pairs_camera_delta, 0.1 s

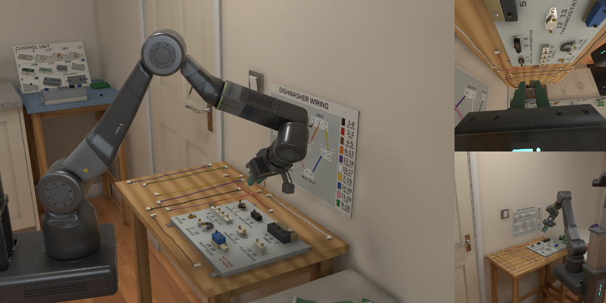R 77 79 1453, -36 44 82, -86 18 -47, 17. Base. Camera 723, -1 -94 -34

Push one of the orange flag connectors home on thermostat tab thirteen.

position x=-9 y=+53 z=-30 rotation rx=+2.2 ry=+1.4 rz=+2.0 grip=-17 | base forward=+0 left=+0 turn_left=+0.0
